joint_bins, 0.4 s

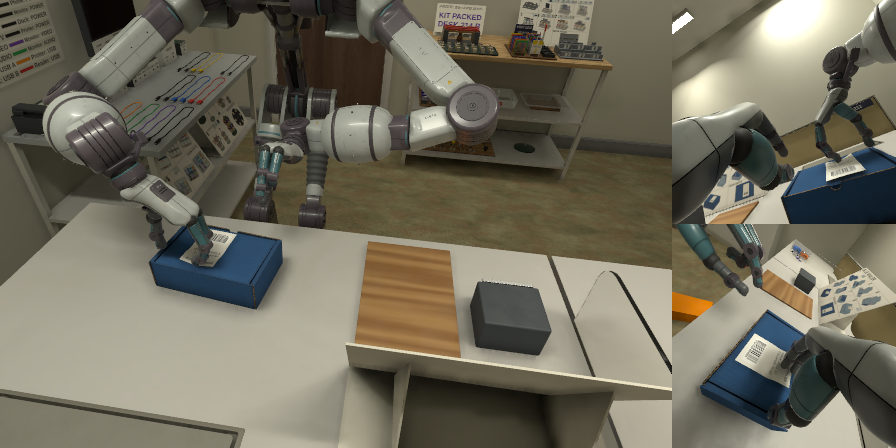R joints 81 31 -55 91 78 -77 -37, 735 -45 94, 0 -10 -100, 11 99 -10, 67, tips 21 14 153, 30 101 155, 6 102 154. L joints 85 47 -108 135 -47 -98 109, 587 91 146, 82 -6 -56, -57 -12 -81, 6, tips 22 -40 153, 24 -77 155, 9 -54 93. Torso joints 433. Base. Camera 1353 363 681, -79 -11 -61, -16 99 3

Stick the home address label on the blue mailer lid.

130 129 129 131 129 125 131 154 128 128 128 127 129 128 128 129 128 129 135 129 131 128 132 130 23 128 132 128 128 124 128 128 128 128 128 128 128 128
